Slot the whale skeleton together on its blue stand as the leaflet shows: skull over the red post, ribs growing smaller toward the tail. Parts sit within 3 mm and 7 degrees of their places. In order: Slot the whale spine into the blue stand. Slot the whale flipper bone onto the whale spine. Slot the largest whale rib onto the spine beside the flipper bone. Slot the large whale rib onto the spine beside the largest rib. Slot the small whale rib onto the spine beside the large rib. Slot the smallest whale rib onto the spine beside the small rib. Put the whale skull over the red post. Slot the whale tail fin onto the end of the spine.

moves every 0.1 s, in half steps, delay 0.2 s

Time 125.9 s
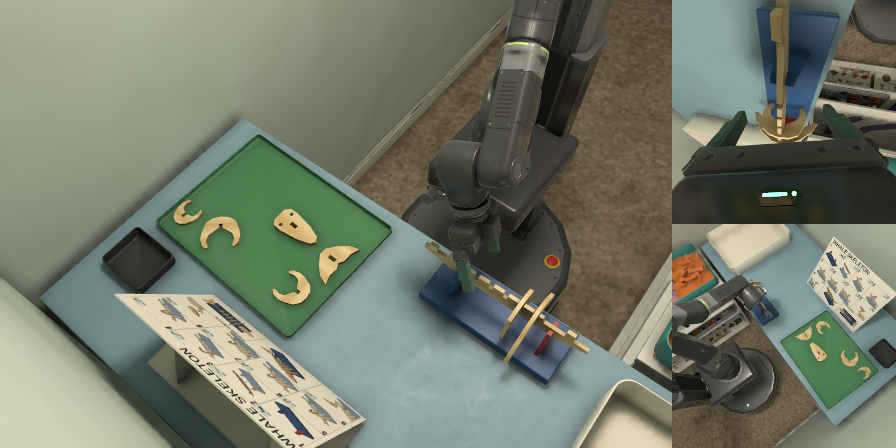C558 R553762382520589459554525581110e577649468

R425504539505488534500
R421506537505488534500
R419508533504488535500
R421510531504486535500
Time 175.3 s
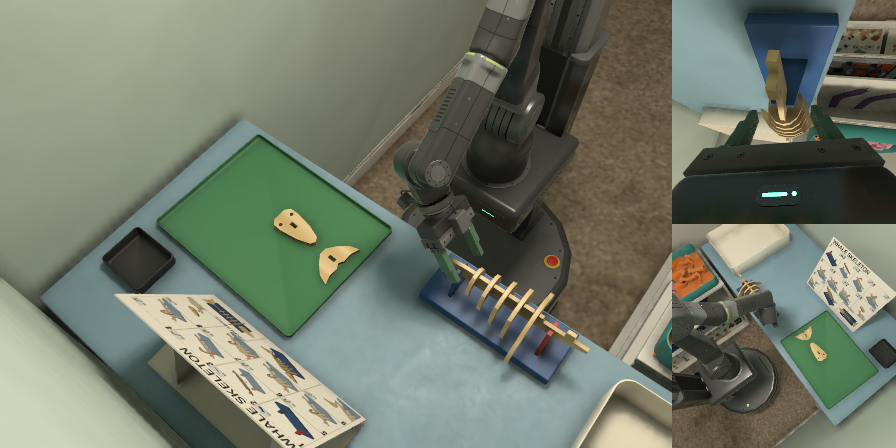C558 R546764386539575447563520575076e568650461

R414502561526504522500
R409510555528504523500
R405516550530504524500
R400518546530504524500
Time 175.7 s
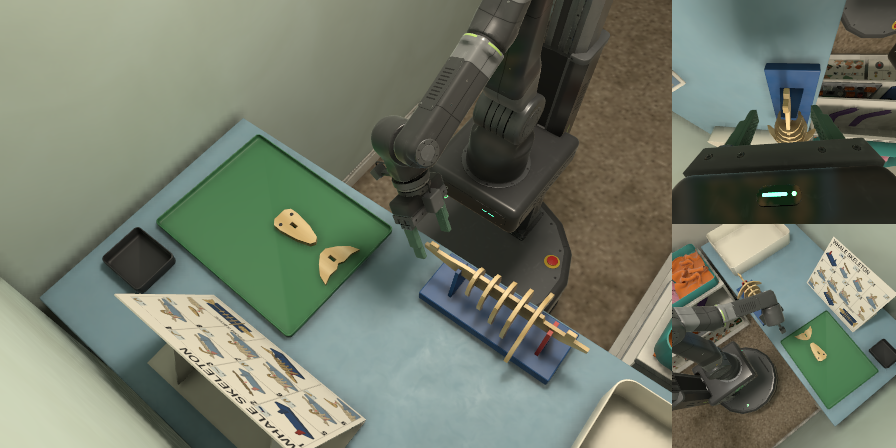C558 R529761398528587460563515576076e570650466

R400518543528506525500
R398518542528506525500
R400516543528504525500
R398516542528504525500
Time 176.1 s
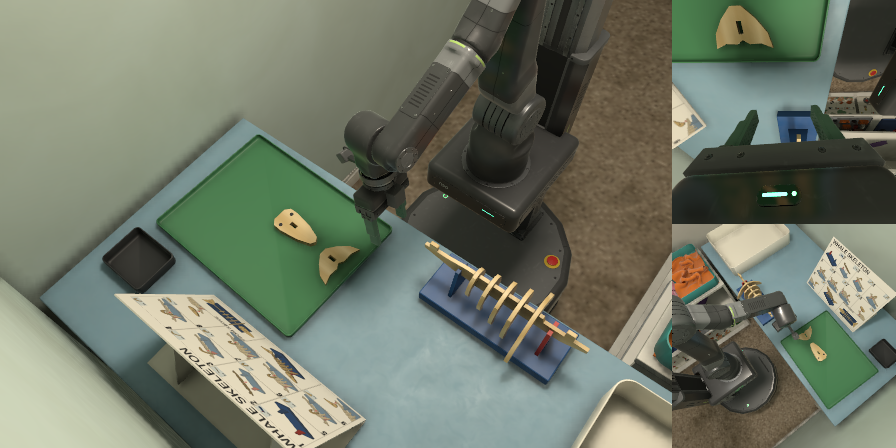C558 R508764408510597479564510577076e564651461

R398516542528504525500
R398518542528506525500
R397518544528506525500
R398520542528504525500
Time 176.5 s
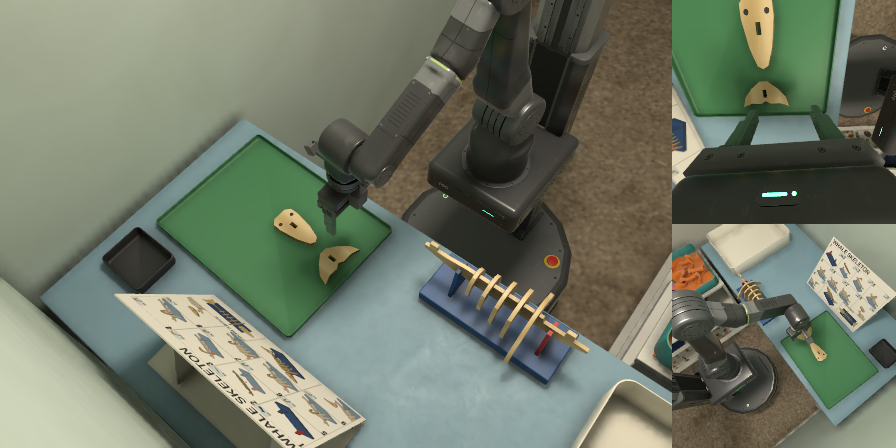C558 R485767418492600500565505576076e555654454

R404524541527504524500
R425530532522502518500
R451536524513500512500
R475536514
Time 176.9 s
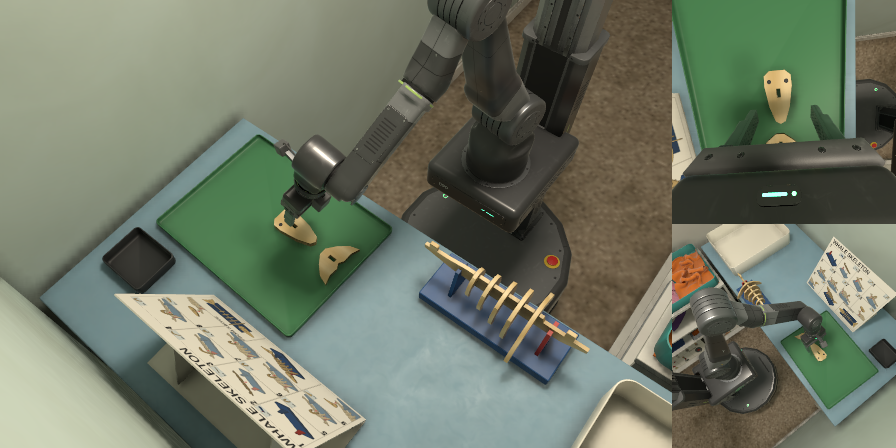C558 R463772427475594521567501574076e542660447

R493532507
R500520503
R502506501502500501500
hold
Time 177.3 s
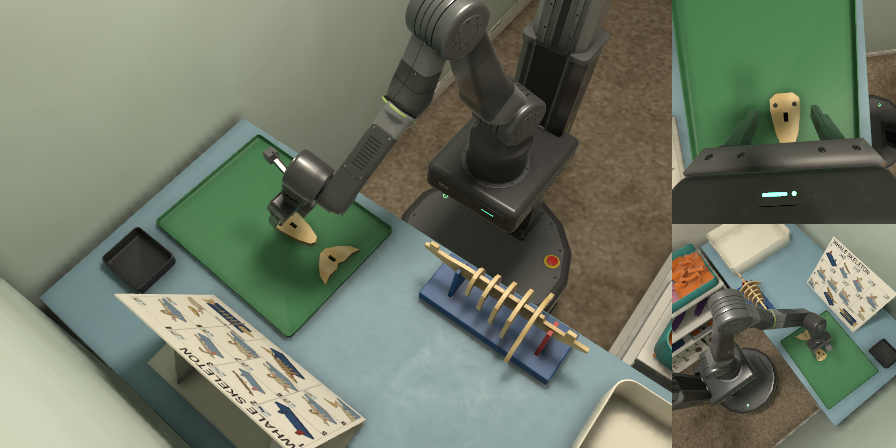C558 R456779431471592527567500574076e535664443

hold
R498520503
R495540506
R494546508
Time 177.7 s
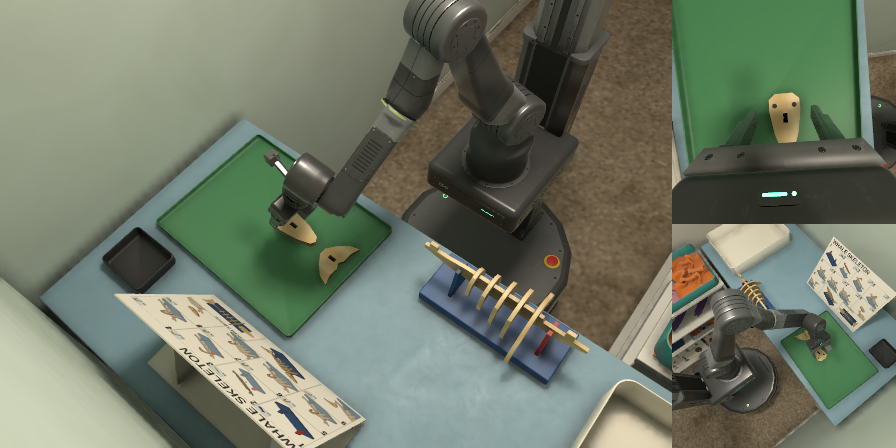C558 R456780431470591528567500574076e534665443

R495542506499500502500
R499536504
R500524503
R502512501
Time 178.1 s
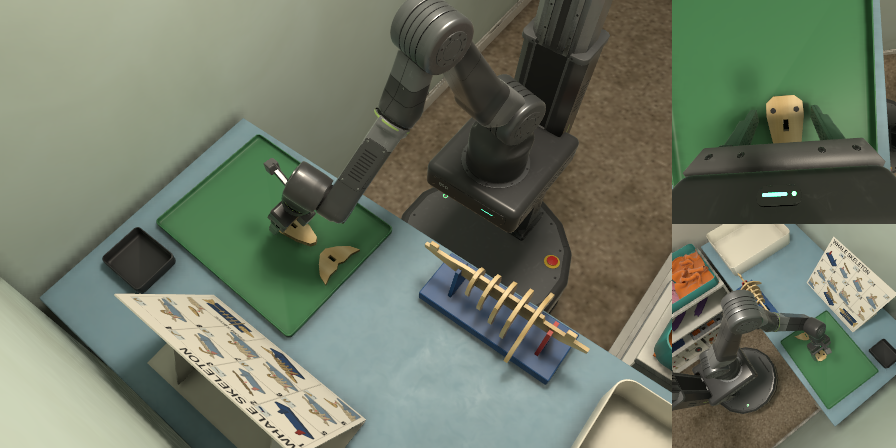C558 R454790432470591528568500574076e528669440

hold
hold
hold
hold
R502498501500500500469
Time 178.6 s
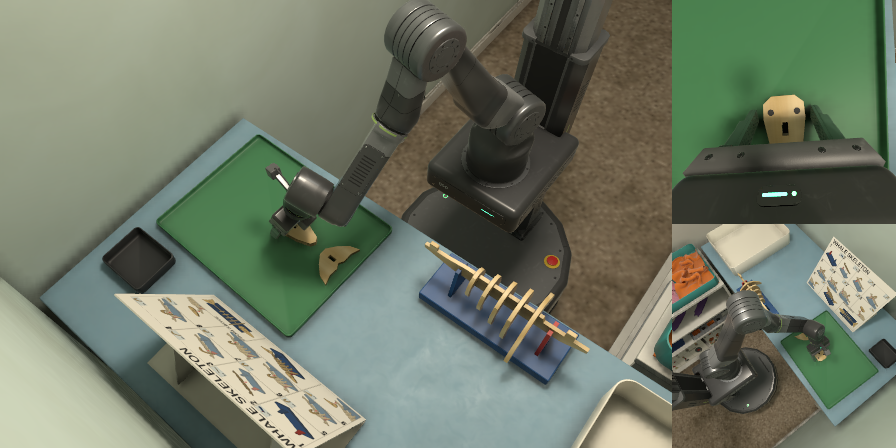C558 R454794432470591527568500574076e526670439

hold
hold
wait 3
R503490500
R503474500
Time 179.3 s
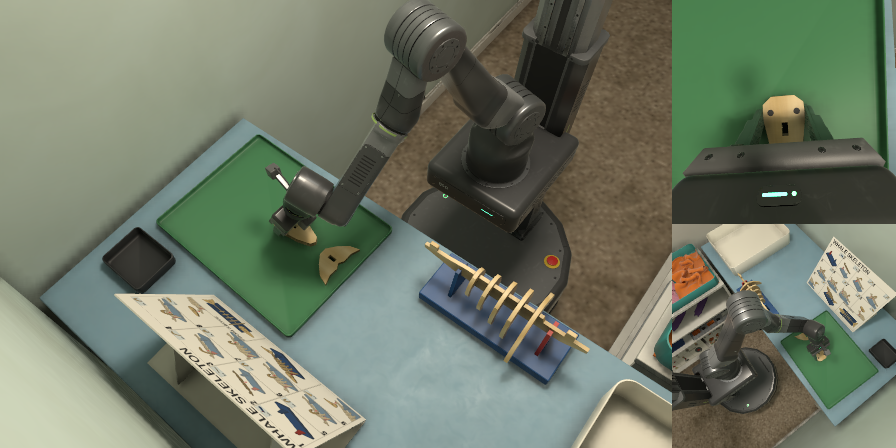C558 R454794433470591527568500574057e526670439

R500464500
R502466501
R502476501
R502488501
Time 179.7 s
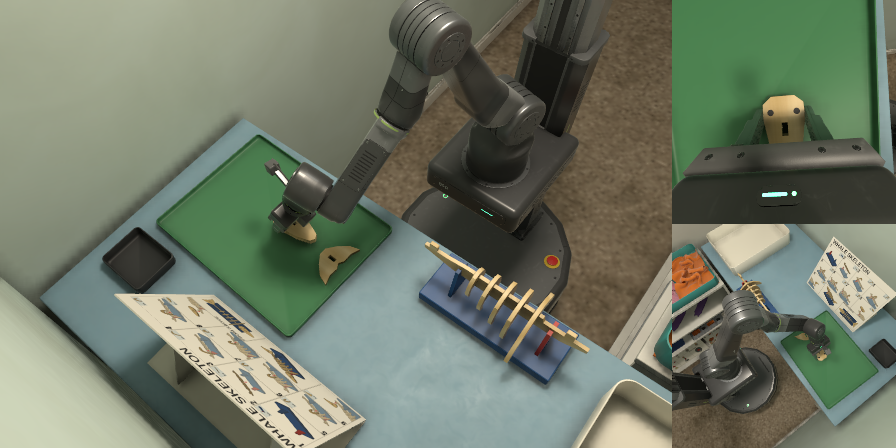C558 R454789432470591527567500574057e529668440

hold
hold
hold
hold
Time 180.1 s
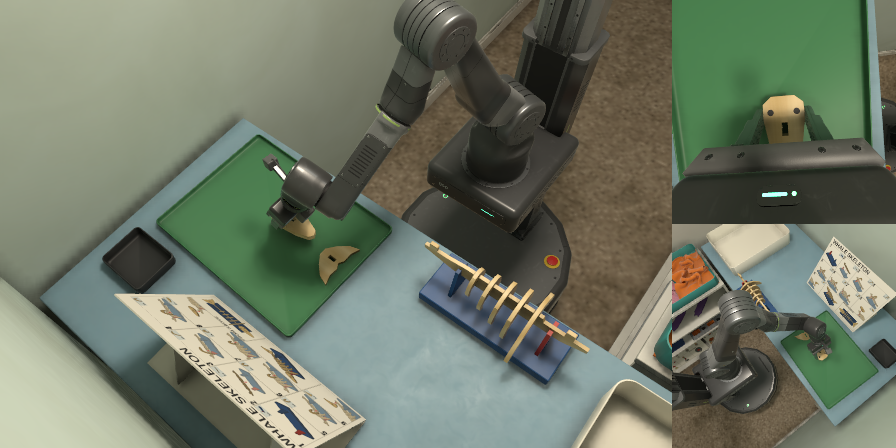C558 R454786432470591527568500574057e530667441

R504498501
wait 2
R502498501
hold
R503496500
R509482494
R518468481
R538460461
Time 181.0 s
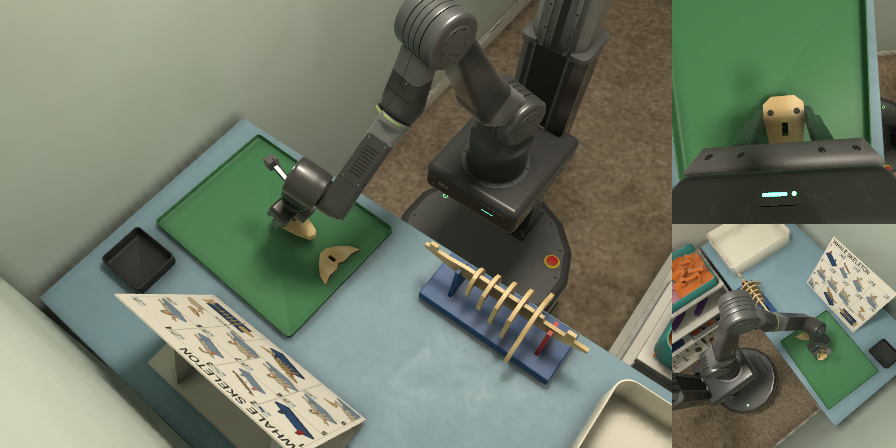C558 R454786432470591527568500574057e531667441

R557458442503502500500
R568460433
R572464431501502498500
R574466432501502498500
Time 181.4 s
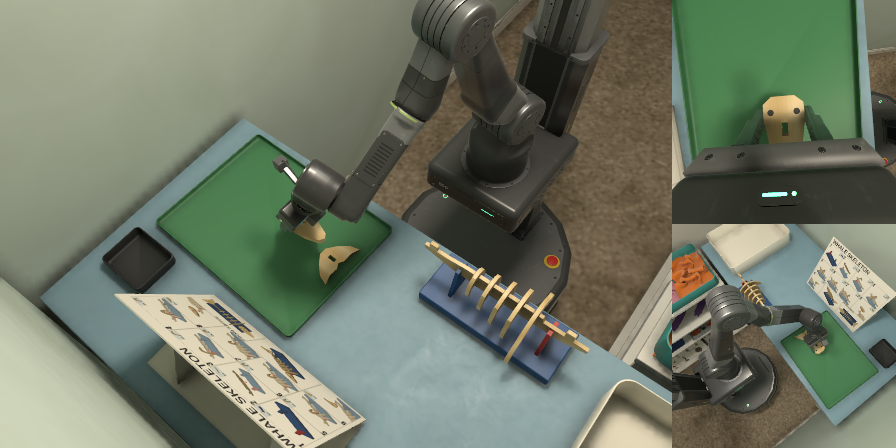C558 R460779426470591528568500574057e539663441

R575468433503500500500
R577470435
R577472435
R578472436500502500500
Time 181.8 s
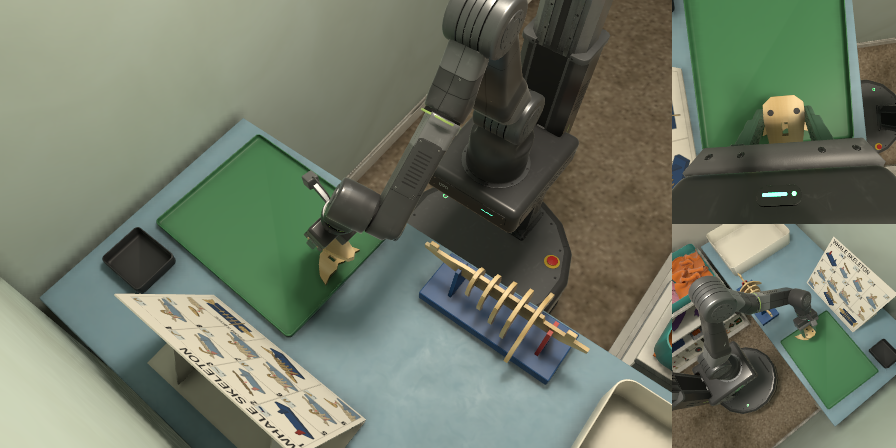C558 R478771409470590530568498573057e550660438

R580472437
R582472438499500502500
R582474441500498503500
R585476443500500503500
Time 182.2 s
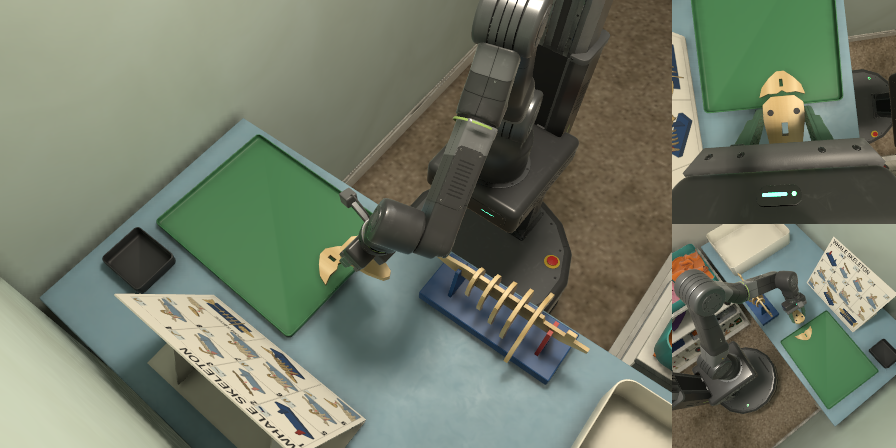C558 R495765394470590531569498573057e559659435

R587476444498500503500
R587476447498498503500
R588478450498498503500
R590480451496500502500
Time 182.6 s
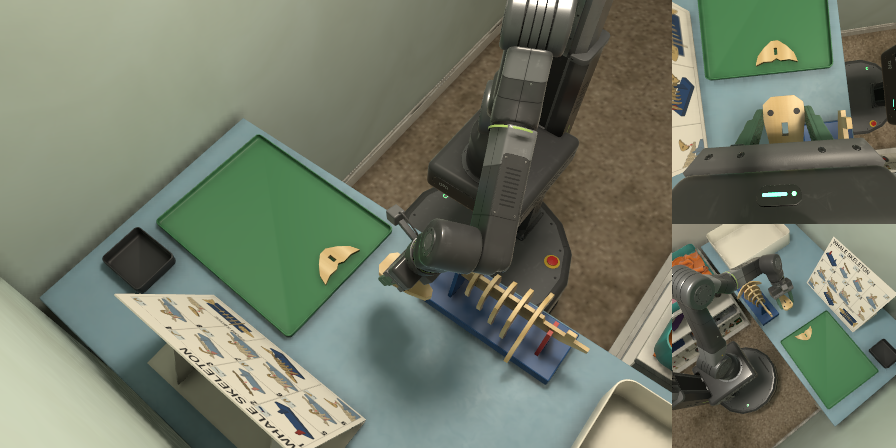C558 R514759381467589530568501573057e568658433

R591482452495500504500
R593482456496498505500
R594484459496498505500
R596486463496498505500
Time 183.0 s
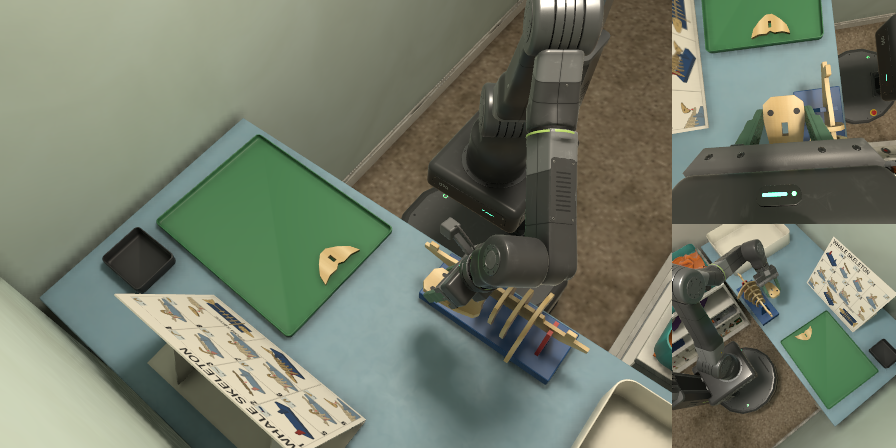C558 R534755370463589528567505574057e576658431

R596488466495498504500
R597490469494498505500
R597492471494498505500
R597498471494498505500
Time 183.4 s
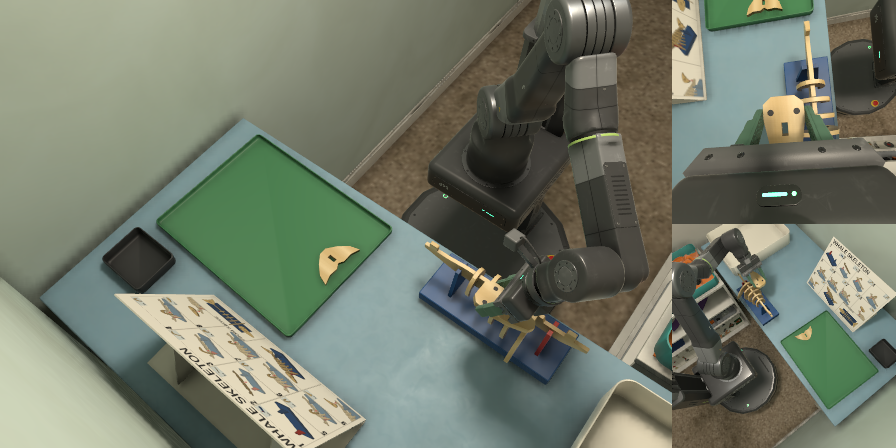C558 R556752361459588525566510575057e585660429

R595506475495498506500
R581518480495498506500
R559526486
R529532494497500500500
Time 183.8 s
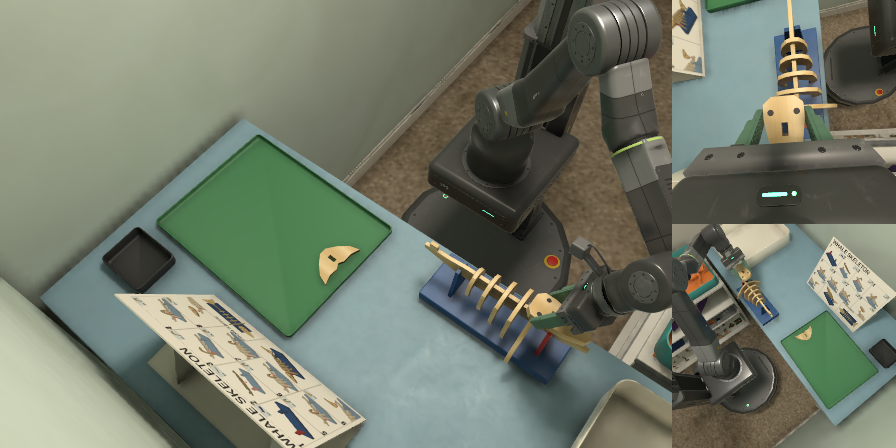C558 R577751354454586520564516575057e595663425

R508530499
R499518502
hold
hold
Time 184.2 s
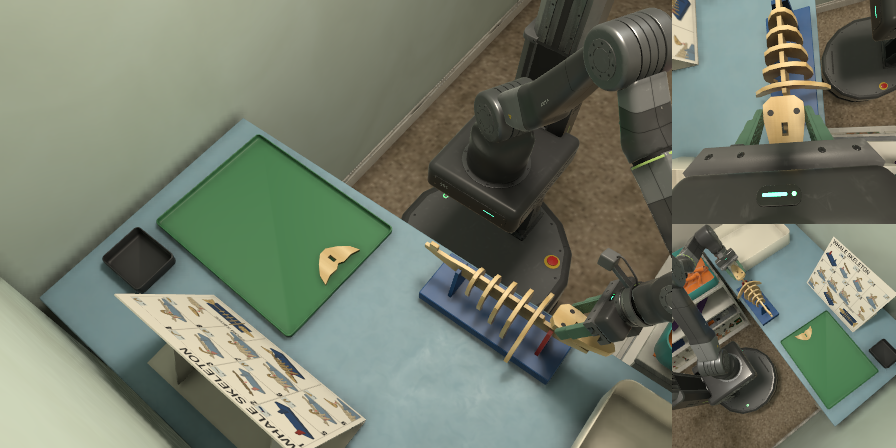C558 R586758352452586518563519575057e600666422

hold
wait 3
R496498502
hold
hold
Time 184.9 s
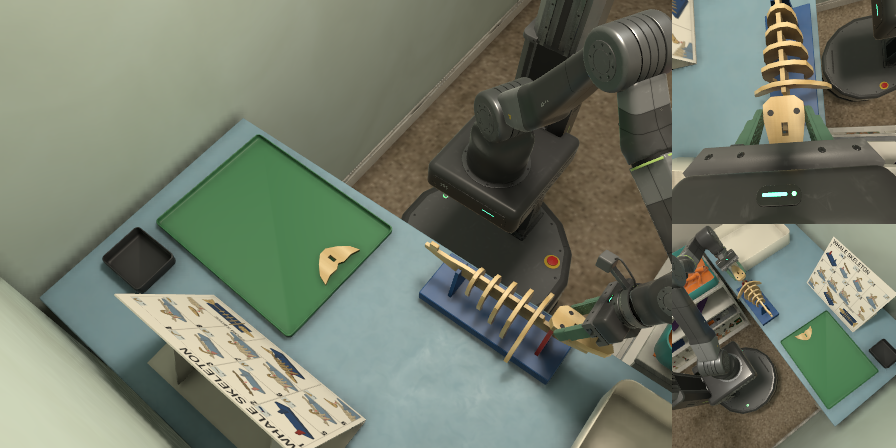C558 R586759352452586518563519575057e600666422

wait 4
R502504501499498502500
R502508501
R502508501
R499506502
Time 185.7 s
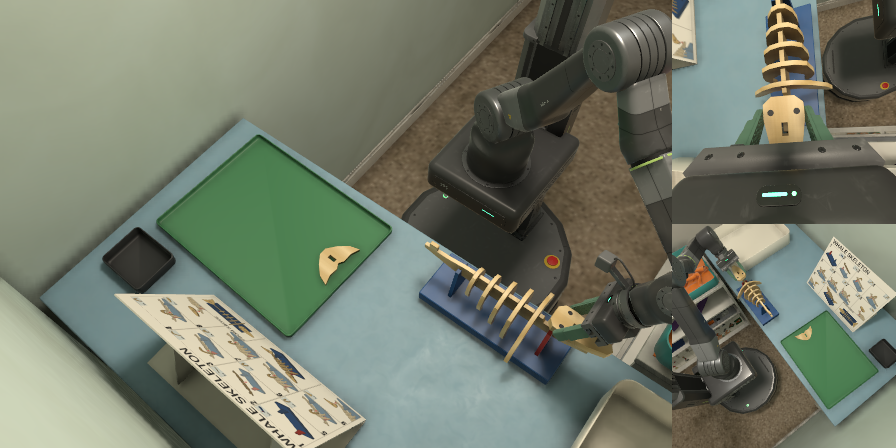C558 R585759352452586518563520575057e600666421

R494504501
R490502500
R491502499505500494500
R496506499507500487500
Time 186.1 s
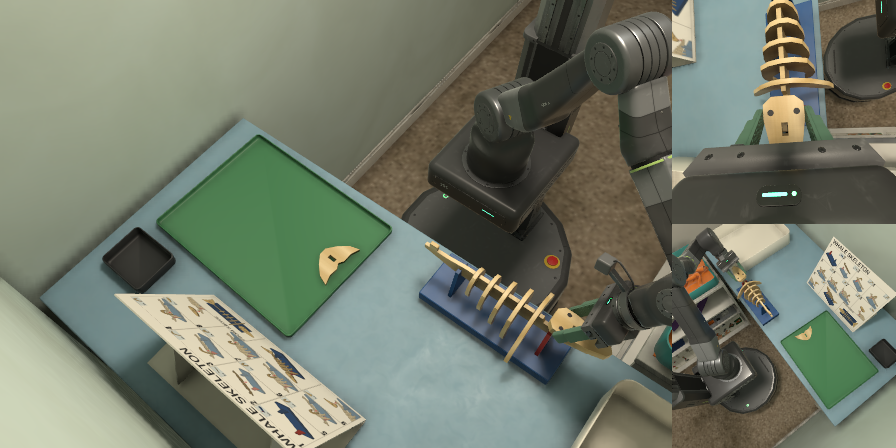C558 R585761352451586518562520576057e600666421

R499504502504500491500
R499500502
hold
hold
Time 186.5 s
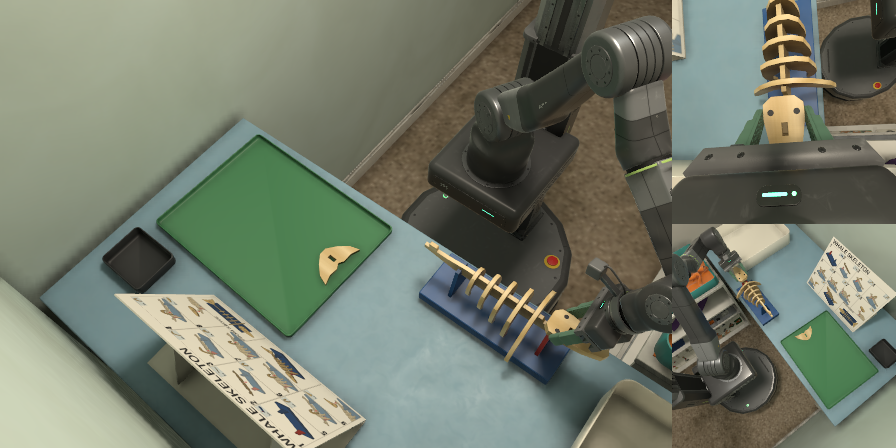C558 R584762351457588521563513576057e599667420

R500504503501500491500
R502508504506500482500
R500512503507500483500
R499514502507500487500
R499514502503500492500
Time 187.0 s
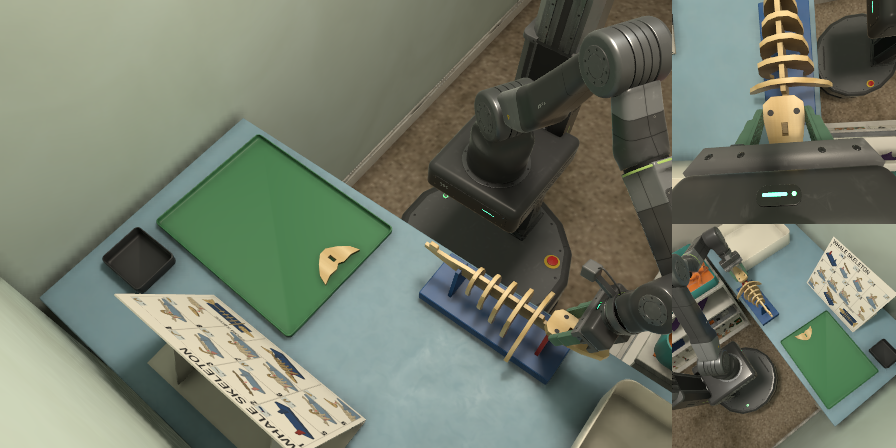C558 R585763352463590523564507576057e597667419

R500510503
R500504503
R499500502
hold
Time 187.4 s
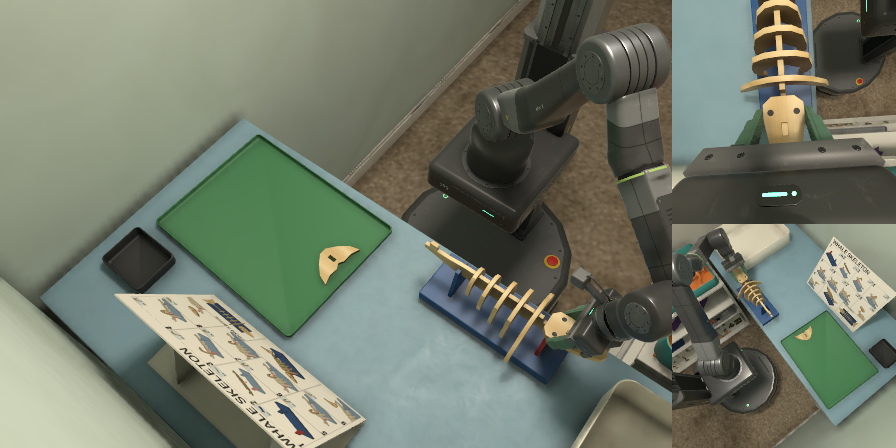C558 R585766352469591525564501577057e596668417

hold
R500498503500500500514
hold
hold
hold
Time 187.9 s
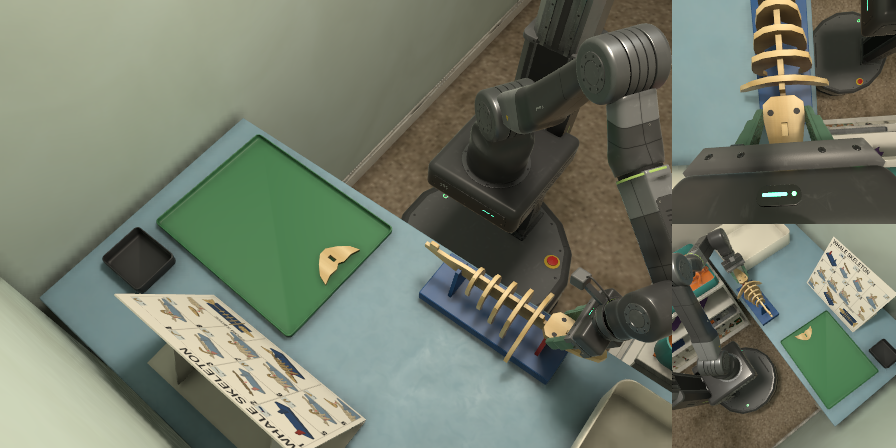C558 R585766352468591525564501577057e596668417

R499498502
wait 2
R504478498
R509456494
R510444493500502500500
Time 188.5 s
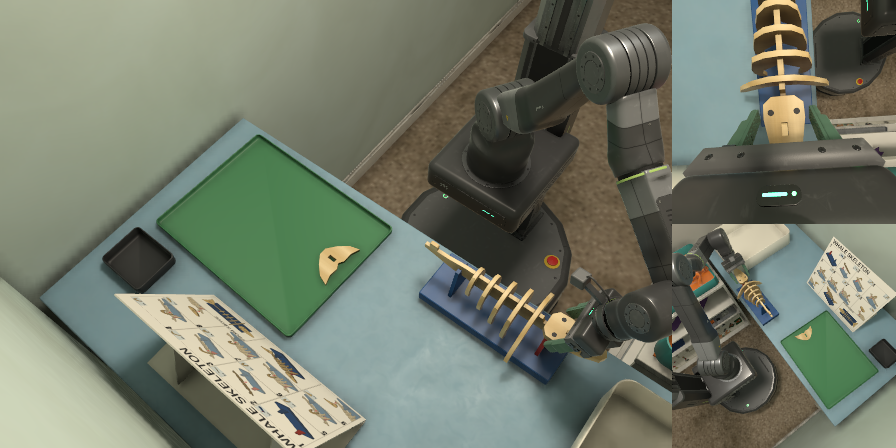C558 R585766352468591526564501577071e596668417

R502444494500506500500
R469460509496516499500
R432476525494528498500
R412488533492534497500
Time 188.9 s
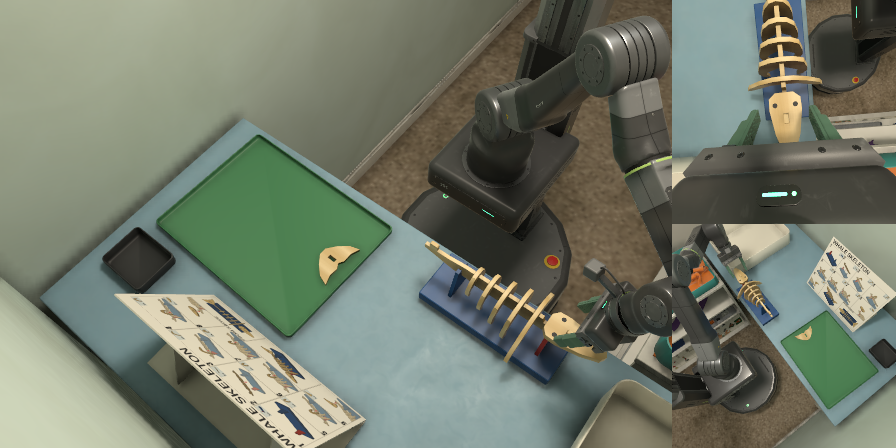C558 R586755350469591526566501575071e596666419

R407496536492536497500
R406500541491536499500
R406502541491536499500
R406504541493536500500
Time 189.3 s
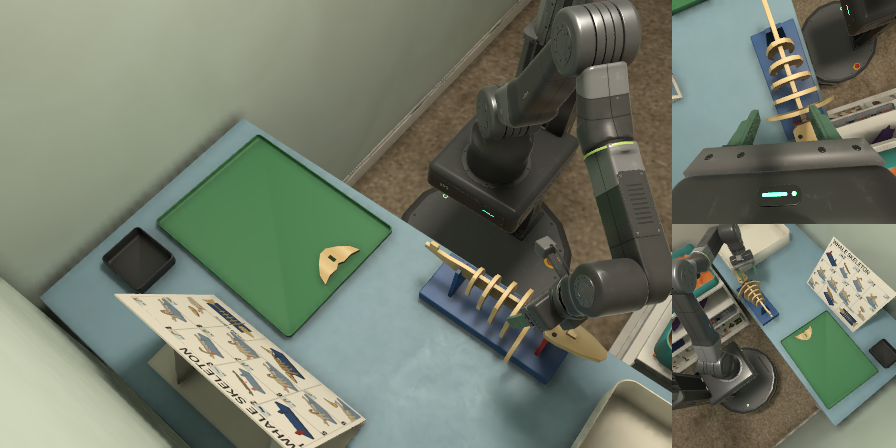C558 R566752357479594527584503554071e586662425

R408506542493536500500
R408508545490536500500
R409508548490536500500
R412510547490534500500
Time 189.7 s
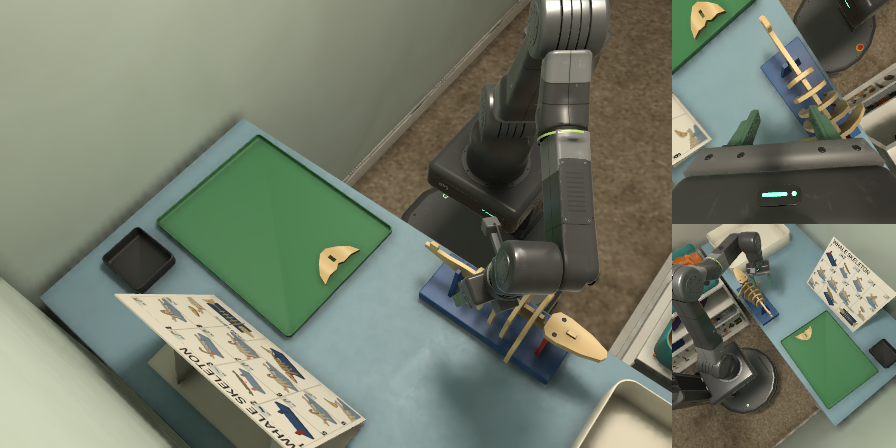C558 R545754366487596526596505528071e577659431

R412512547490534500500
R413514548490536500500
R417518551490536500500
R418518552489536502500
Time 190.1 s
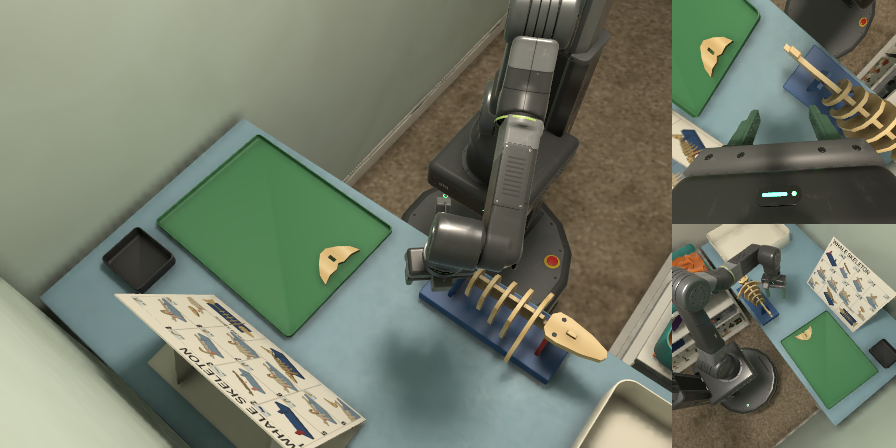C558 R525757377494598521600506501071e568657436

R420520553489536502500
R421522554490534503500
R423524555490534503500
R424526554489536502500
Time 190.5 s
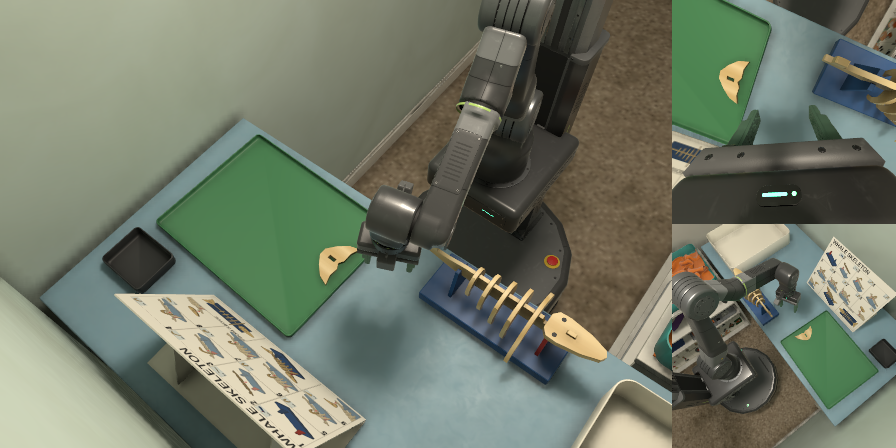C558 R507762388499599514596505472071e560657440

R424528554489536502500
R426532555490534503500
R430534553490534503500
R445538542490526503500
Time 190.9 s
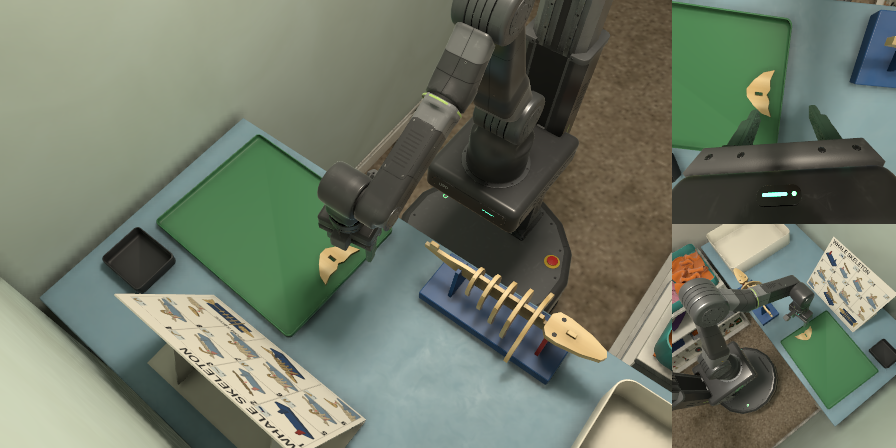C558 R492767398501600507586502450071e552658443

R465542529493518503500
R484540515
R496534505
R500518500
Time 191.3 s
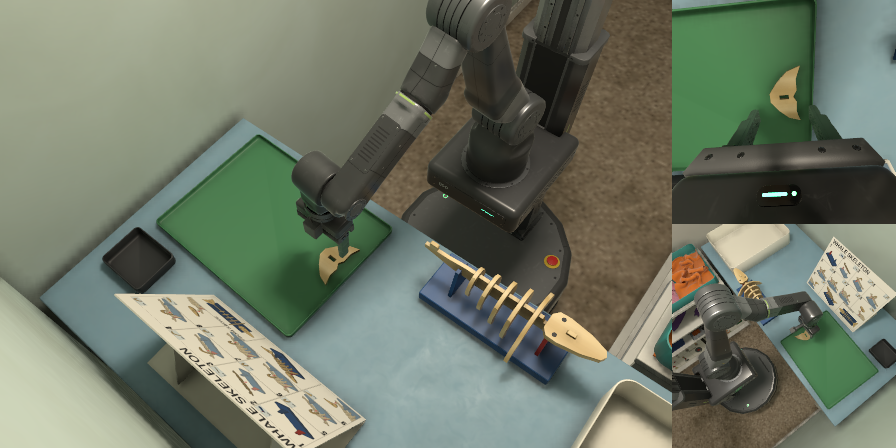C558 R479777408500600500574499432071e543660443

R503504500
hold
hold
hold
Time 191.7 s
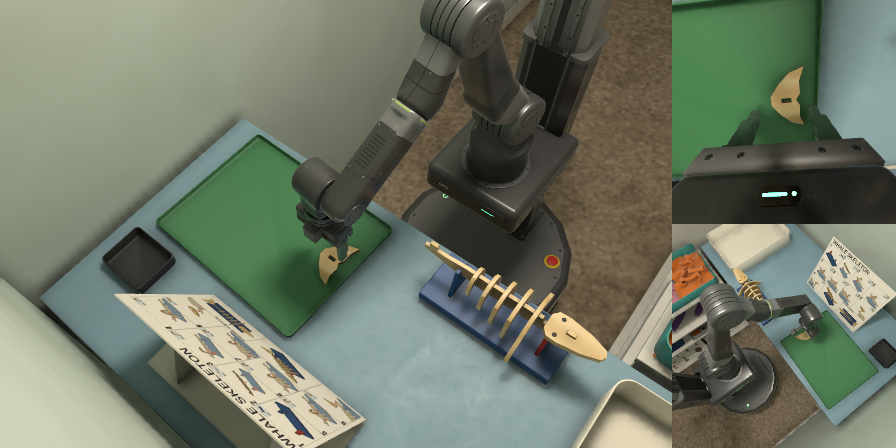C558 R479781408500600500574500433071e540662442

hold
hold
R504498501
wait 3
R502514501
R502528501
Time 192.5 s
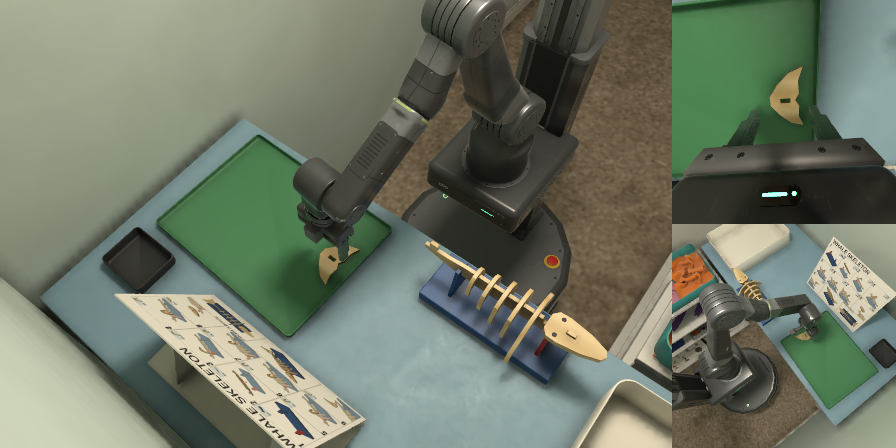C558 R479781408500600500574500433071e541662442

R503538500
R504542501
R503536502
R502526501
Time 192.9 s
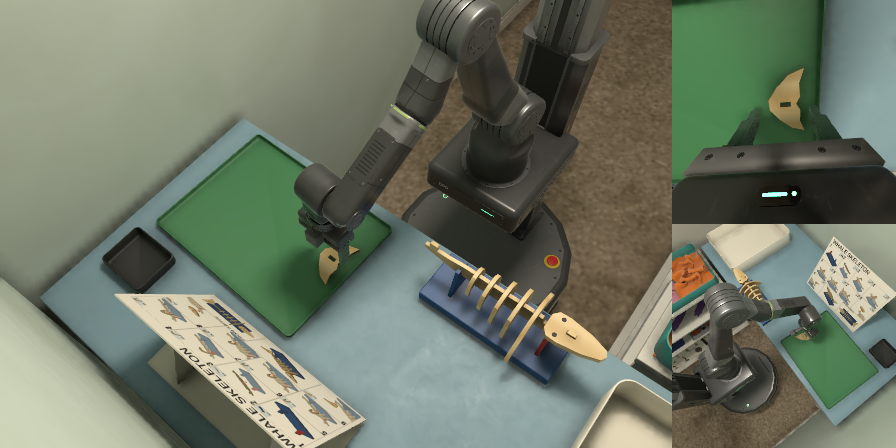C558 R479785408500600500574500433071e538664439

R502520501
R502516501
R502508501
hold
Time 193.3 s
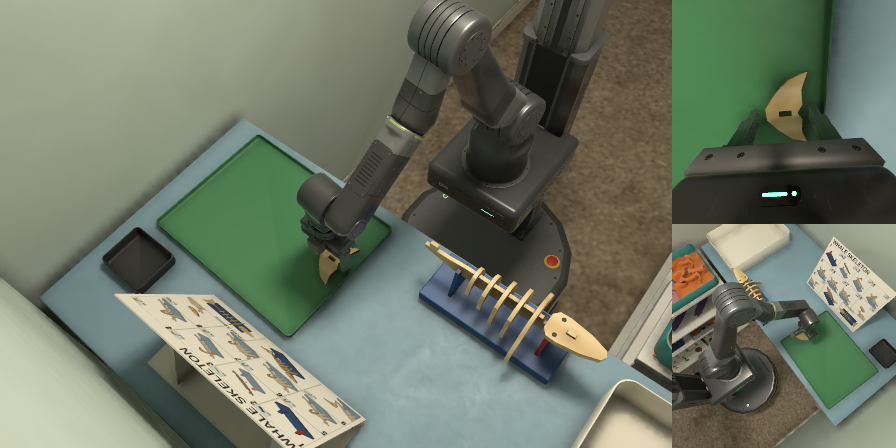C558 R479793408500600500574500433071e535666436

hold
R502498501502502501468
hold
R502500501500500500500
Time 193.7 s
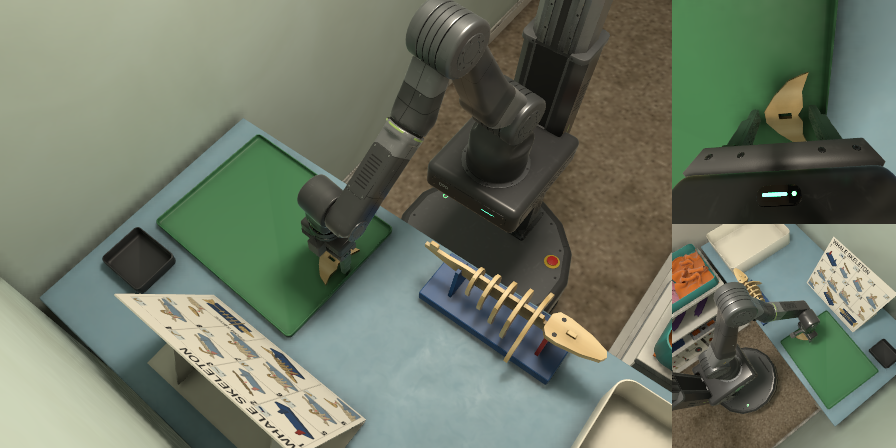C558 R479794408500600500574500432071e535667436

hold
R500498500
hold
R502496501
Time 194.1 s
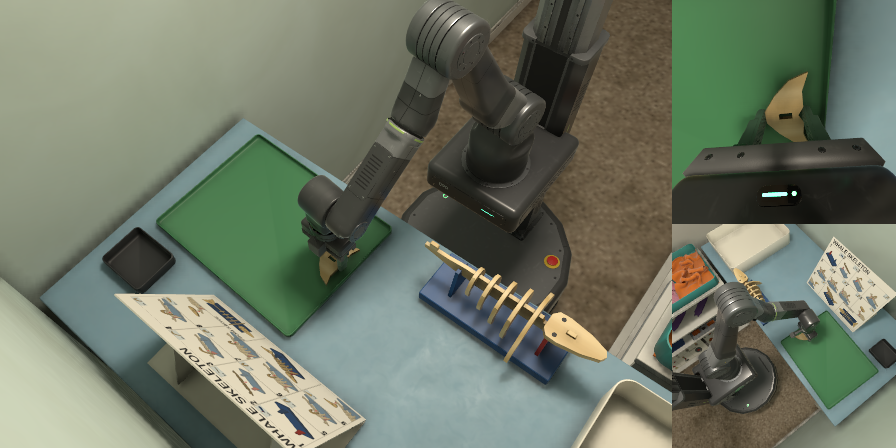C558 R479795408500600500573500432052e535667436

R502482501
R502468501
R502464501
R502470501
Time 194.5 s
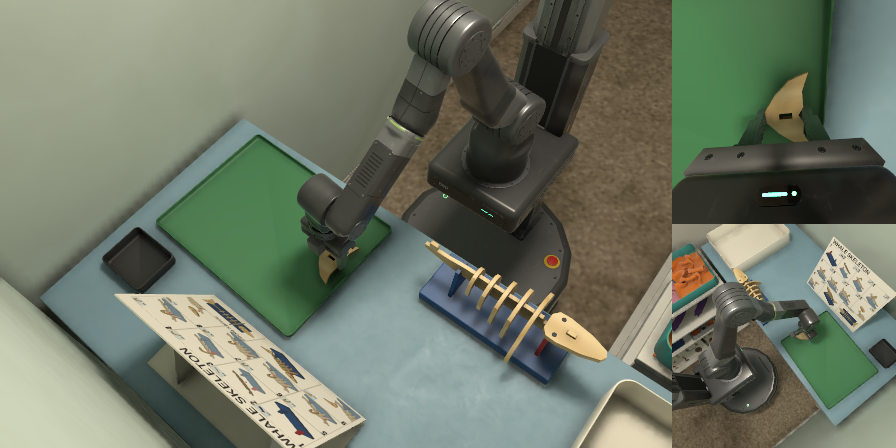C558 R479792408500600500573500432051e535666436

R502482501
hold
hold
hold
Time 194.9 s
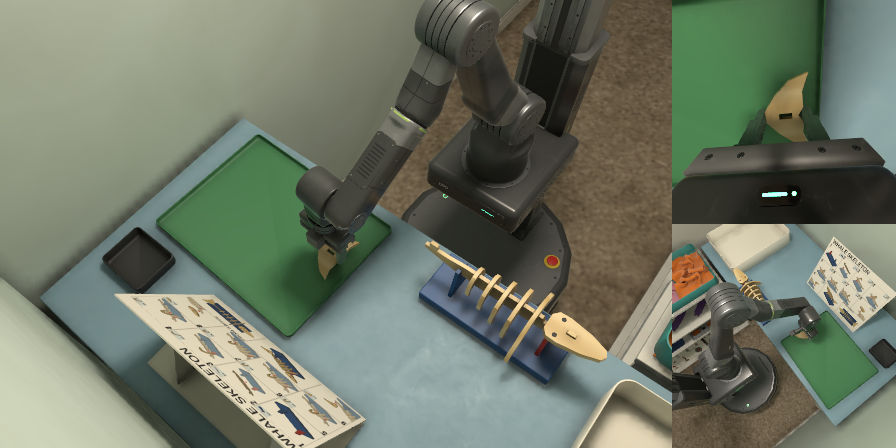C558 R479787408500600500573500432051e538664439

R503484500500494500500
R508468499500488500500
R517462497502480501500
R521464495502470501500
R522466494502464501500
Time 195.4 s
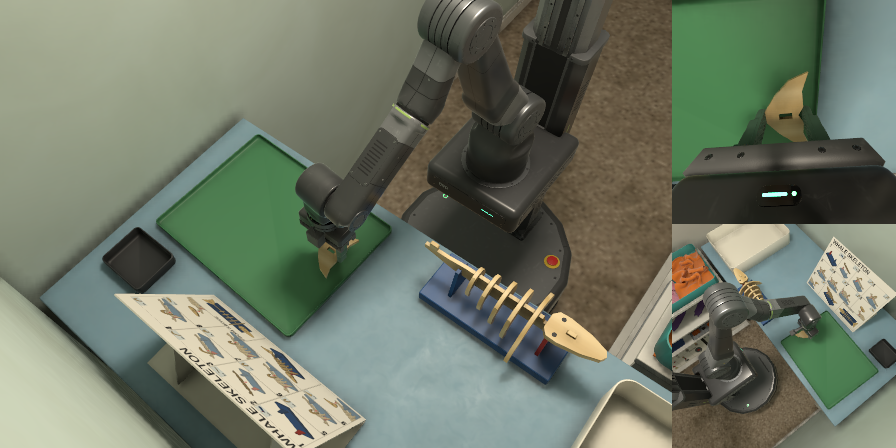C558 R480784408500600500576500435051e540663440

R522466494502462501500
R524468495502462501500
R525470493502464501500
R526474494503464500500
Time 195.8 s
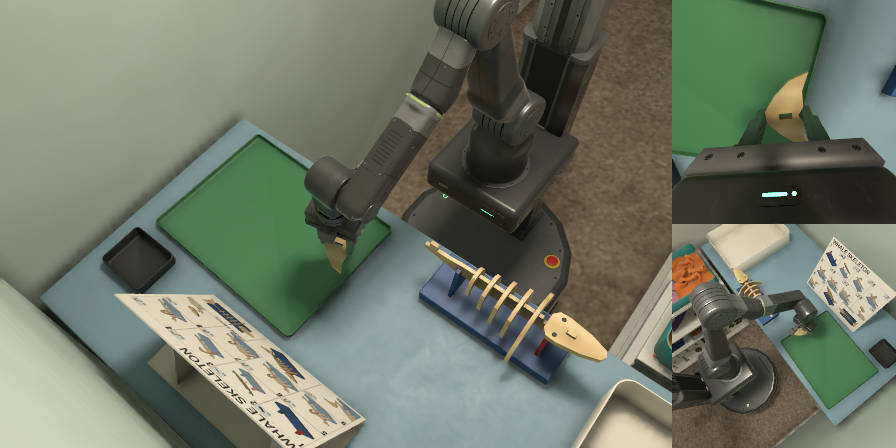C558 R484776406499600502590502457051e546659443

R525474496503464500500
R524474495502462501500
R524474495502462501500
R524476495502464501500
